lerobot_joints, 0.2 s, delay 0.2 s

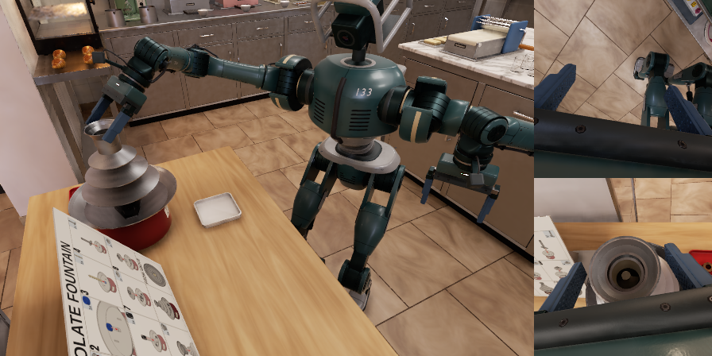R joints 113 51 -91 80 -112 73 44, 651 -365 321, 74 -18 -64, -24 -97 0, 98. L joints 147 93 -124 133 -76 108 -137, 279 359 151, 0 0 -100, 0 -100 0, 110. Torso joints 292. Base. Camera 1003 349 668, -66 -47 -58, -56 83 -2
{"right_j1.pos": 113.5, "right_j2.pos": 50.6, "right_j3.pos": -91.1, "right_j4.pos": 79.7, "right_j5.pos": -112.5, "right_j6.pos": 72.6, "right_j7.pos": 44.3, "right_grip.pos": 89, "left_j1.pos": 146.9, "left_j2.pos": 93.3, "left_j3.pos": -124.1, "left_j4.pos": 133.4, "left_j5.pos": -76.1, "left_j6.pos": 108.0, "left_j7.pos": -136.7, "left_grip.pos": 100, "t1.pos": 292.3, "forward.pos": 0.0, "left.pos": 0.0, "turn_left.pos": 0.0}

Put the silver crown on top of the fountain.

{"right_j1.pos": 114.8, "right_j2.pos": 51.1, "right_j3.pos": -92.1, "right_j4.pos": 81.2, "right_j5.pos": -111.9, "right_j6.pos": 73.1, "right_j7.pos": 45.1, "right_grip.pos": 93, "left_j1.pos": 146.9, "left_j2.pos": 93.4, "left_j3.pos": -124.1, "left_j4.pos": 133.5, "left_j5.pos": -76.1, "left_j6.pos": 108.1, "left_j7.pos": -136.7, "left_grip.pos": 100, "t1.pos": 292.6, "forward.pos": 0.0, "left.pos": 0.0, "turn_left.pos": 0.0}
